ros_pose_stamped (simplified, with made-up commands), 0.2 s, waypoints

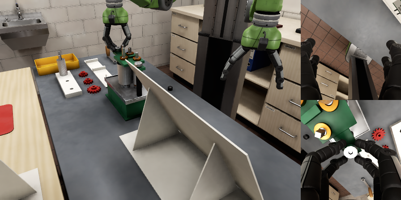R 518 -162 1061, 0 0 -100, 65 -76 0, 15, tips 19 -15 147, 18 15 146, -18 15 146, -18 -15 146. L 456 336 1059, 0 0 -100, 32 -95 0, 126, tips 18 74 147, 18 -74 147, -18 -74 147, -18 74 147. Base. Camera 1089 503 1345, -64 -56 -52, -65 76 -1
right_pose: {position: {x: 0.5179, y: -0.1624, z: 1.0613}, orientation: {x: -0.937, y: -0.349, z: 0.002, w: 0.001}}
right_gripper: {position: 0.0146}
right_thumb: {thumb_x: 0.0187, thumb_y: -0.0153, thumb_z: 0.1467}
right_index: {index_x: 0.0184, index_y: 0.0153, index_z: 0.1464}
right_middle: {middle_x: -0.0184, middle_y: 0.0146, middle_z: 0.1464}
right_ring: {ring_x: -0.0184, ring_y: -0.0148, ring_z: 0.1462}
left_pose: {position: {x: 0.4563, y: 0.3363, z: 1.0595}, orientation: {x: 0.987, y: 0.162, z: -0.001, w: 0.000}}
left_gripper: {position: 0.1261}
left_thumb: {thumb_x: 0.0184, thumb_y: 0.0740, thumb_z: 0.1466}
left_index: {index_x: 0.0184, index_y: -0.0741, index_z: 0.1465}
left_middle: {middle_x: -0.0184, middle_y: -0.0741, middle_z: 0.1465}
left_ring: {ring_x: -0.0184, ring_y: 0.0741, ring_z: 0.1465}
base: {forward: 0.0000, left: 0.0000, turn_left: 0.000}

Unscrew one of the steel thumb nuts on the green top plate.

right_pose: {position: {x: 0.5177, y: -0.1624, z: 1.0615}, orientation: {x: -0.937, y: -0.350, z: 0.002, w: 0.001}}
right_gripper: {position: 0.0144}
right_thumb: {thumb_x: 0.0187, thumb_y: -0.0138, thumb_z: 0.1467}
right_index: {index_x: 0.0184, index_y: 0.0142, index_z: 0.1464}
right_middle: {middle_x: -0.0184, middle_y: 0.0136, middle_z: 0.1464}
right_ring: {ring_x: -0.0184, ring_y: -0.0138, ring_z: 0.1462}
left_pose: {position: {x: 0.4558, y: 0.3363, z: 1.0596}, orientation: {x: 0.987, y: 0.162, z: -0.001, w: 0.000}}
base: {forward: -0.0002, left: 0.0002, turn_left: 0.000}
